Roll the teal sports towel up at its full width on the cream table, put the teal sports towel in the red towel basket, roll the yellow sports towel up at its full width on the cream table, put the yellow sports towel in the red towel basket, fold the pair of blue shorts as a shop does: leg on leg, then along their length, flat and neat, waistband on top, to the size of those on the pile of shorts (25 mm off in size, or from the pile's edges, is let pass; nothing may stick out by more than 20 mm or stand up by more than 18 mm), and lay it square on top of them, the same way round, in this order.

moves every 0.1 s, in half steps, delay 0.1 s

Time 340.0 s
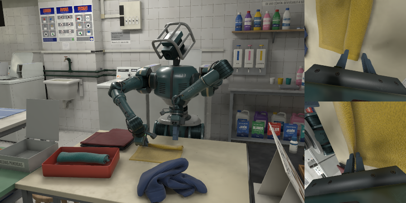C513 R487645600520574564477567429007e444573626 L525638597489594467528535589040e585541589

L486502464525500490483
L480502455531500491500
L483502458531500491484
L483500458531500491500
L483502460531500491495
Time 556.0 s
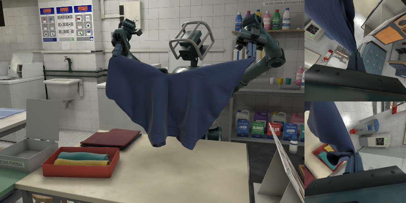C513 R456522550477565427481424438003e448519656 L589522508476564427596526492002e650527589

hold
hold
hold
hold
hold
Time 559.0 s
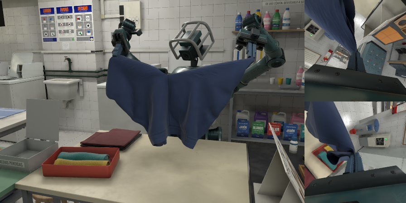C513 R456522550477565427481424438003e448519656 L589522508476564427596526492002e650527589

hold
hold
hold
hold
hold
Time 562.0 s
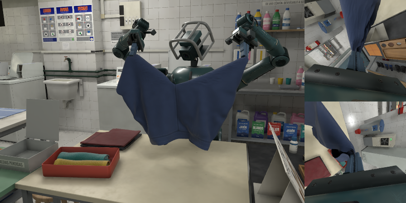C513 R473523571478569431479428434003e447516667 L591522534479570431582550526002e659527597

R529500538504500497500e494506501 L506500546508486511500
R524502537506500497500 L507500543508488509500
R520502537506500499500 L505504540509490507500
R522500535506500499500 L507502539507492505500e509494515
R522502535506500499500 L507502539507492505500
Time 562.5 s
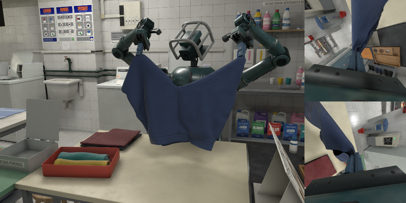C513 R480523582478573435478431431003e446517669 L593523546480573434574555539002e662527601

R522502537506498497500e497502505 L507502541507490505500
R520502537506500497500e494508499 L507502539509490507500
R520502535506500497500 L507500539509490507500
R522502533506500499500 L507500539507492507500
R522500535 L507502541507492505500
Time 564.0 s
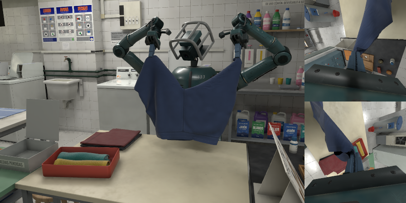C513 R494527605482582445475442422003e447516673 L597527572483582445556554563002e667526608

R500520502504500499500 L500520502
R500520500506500499500e496504503 L500522500504500499500
R496528487506500497500e495504497 L496528487506500499500
R493534473506500497500e494508489 L491536473508500499500
R490538465506500497500 L487538468506500497500
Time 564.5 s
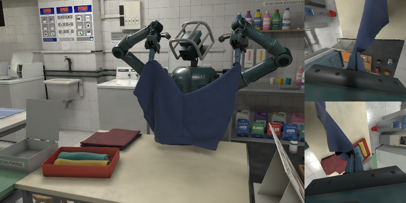C513 R494533604483584449474446420003e445517672 L596533571484585449557550565002e668528607

R492538465506500499500 L487540468506500497500
R492538467506500499500 L487538470504500497500
R492538467506500499500 L487538470506500499500
R490538467506500497500 L489538467506500499500e494504489
R490538467506500497500 L489538467506500499500
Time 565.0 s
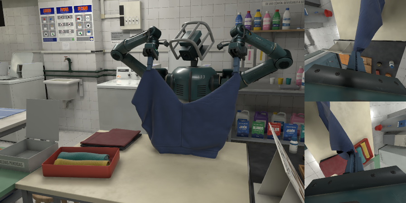C513 R492544595485587454473451417003e444520666 L593543562486588454558545568002e666530602

R490538467 L489538467506500497500
R492538467504500499500 L487540468506498497500
R492538467506500499500 L487540468506498499500
R492538467508500497500e501506480 L489538469504500499500
R490538467506500497500 L489538469506500497500
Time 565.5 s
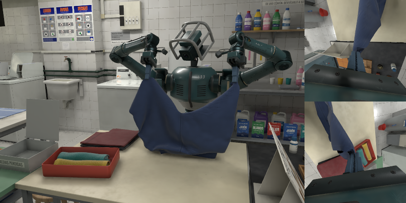C513 R489554586486590458473456414003e443523660 L589554554487590459558541571002e664532598

R490538467506500499500 L489538469506500497500
R490538467506500499500 L487538468506500499500
R492538467506500497500 L487538468506500499500
R492538467504500497500 L489538467506500497500e483500485
R490538467506500499500 L489538469506500497500
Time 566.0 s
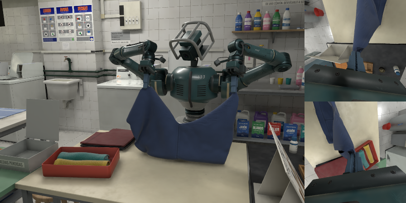C513 R487565576488592464472462412003e443527653 L586565545489593464559535573002e659533592

R490538467506500499500 L489538469504500499500
R492538467506500499500 L487538470506500499500
R492538467506500497500e506508475 L487538470506500499500
R495538468504500497500 L485538470506500497500
R495538468504502497500 L485540472504500497500
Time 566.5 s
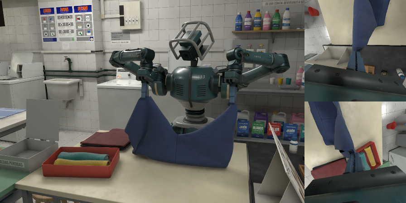C513 R485574569490594469471467410003e444529647 L583574537490594469559531574002e655535588

R497538468506500499500 L485540472504500499500
R495538468506500499500 L485538472506500499500
R495538468506500499500 L485538472506500497500
R495538468506500497500 L486538474506500497500
R495538468506500497500 L485540472506500499500e473506482
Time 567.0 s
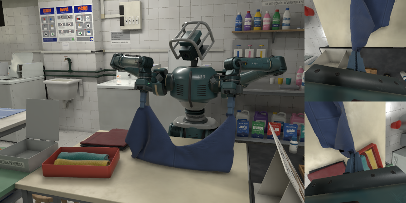C513 R484585559491596474471473408003e447534638 L578585529492596474560525576002e648538581

R497540470504500499500 L485540472506500499500
R495540470504500499500e514514473 L485538472504500497500
R495538468506500499500e515514471 L486538474506500497500
R495536468506500497500e517518469 L485538472506500499500
R497538468506500497500e515522471 L485538472506500499500
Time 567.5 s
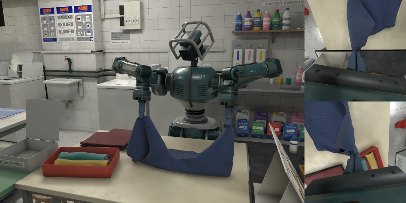C513 R483595552493597478470477407003e450538631 L575594523494597479561521577002e642540577

R497540468504500499500e517522471 L485540472504500499500
R495538468504500499500 L485538472504500497500
R495536472506500499500 L488536474506500497500
R497522482 L491522483
R499508494 L497508494
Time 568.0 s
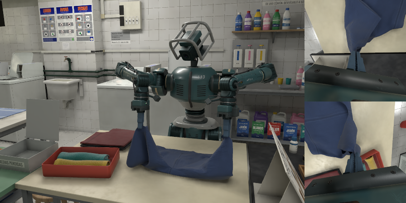C513 R482604544494598483470482406003e454544624 L571604516495599484561516578002e633545572

hold
hold
L500500500
hold
hold
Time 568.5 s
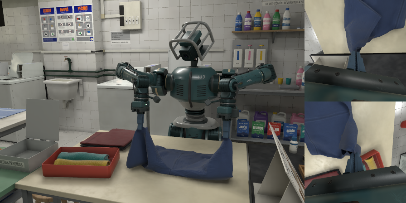C513 R482605544494598483470482406003e455544623 L571605515495598483561516578002e632545572

hold
hold
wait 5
R500520488 L490518491
R500538476 L481538483
R501550467 L476552478
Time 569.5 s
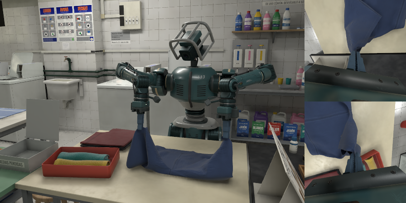C513 R482606543494598483470482406003e455545622 L570606515495598483561516578002e631546571

R499548468 L478550477
R499548472 L478546479e465522487
R499546472500500500500 L478546479e466522489
R499546472 L476548480e464526490
R499548472 L479548481e466528491
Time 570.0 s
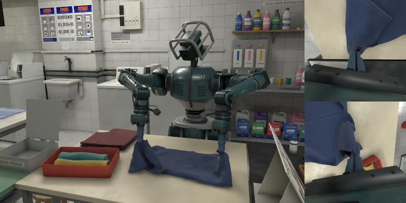C513 R483618535495598483470483406003e460553616 L564618509495599484561516578002e623553568

R500546476 L483546485498500502500
R501544484498500500500 L486544488
R500542488496500501500e511518490 L488544490496500501500
R498544486496500501500 L488542490496500501500
R498544486496500501500 L490544489496500501500
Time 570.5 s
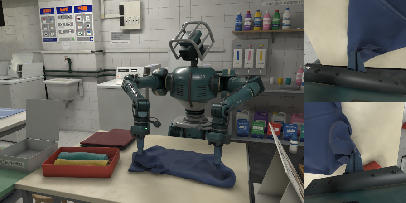C513 R483630530495598483470482406003e465561611 L560630505494598482561517578002e616560566

R500542488496500501510 L490540491498500500510
R501524492 L493524495498500500500
hold
R500498500500500500497
L500500500
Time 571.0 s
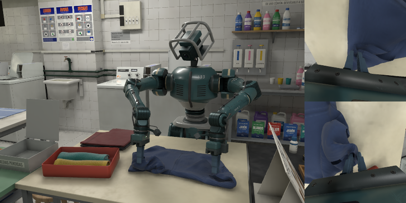C513 R483638527494598480470479407013e467566610 L558638504494598480560519577012e613565566

hold
R500500500500500500515 L500500500500500500513
L500498500
hold
R500498500
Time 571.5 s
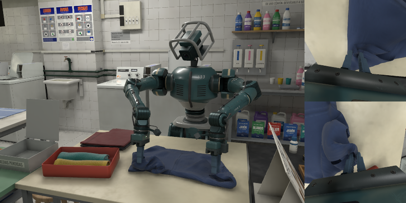C513 R483638527494598480470480407010e467566610 L558638504494598480560519577024e613565566

hold
hold
R500500500500500500512 L500500500500500500512
hold
L500498500
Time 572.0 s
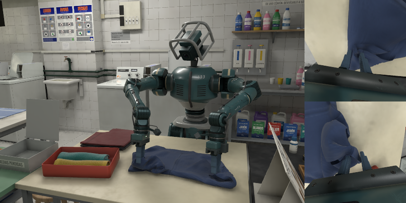C513 R483638527494598480470480407037e467566610 L558638504494598480560519577031e613565566

hold
R500500500500500500513 L500498500500500500513
R500498500
hold
hold
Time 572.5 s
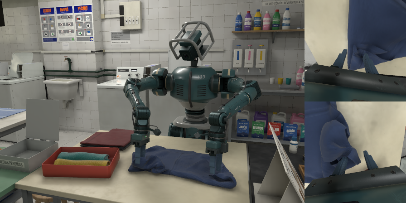C513 R483638527494598480470479407050e467565610 L558638504494598480560519577050e613565566

R500498502 L500496500
R501482506 L501482504502498500500
R504466510502500500500 L502466510502494502500
R504456512 L504456513502494502500e515466504
R506456513504500499500 L504458513502494500500
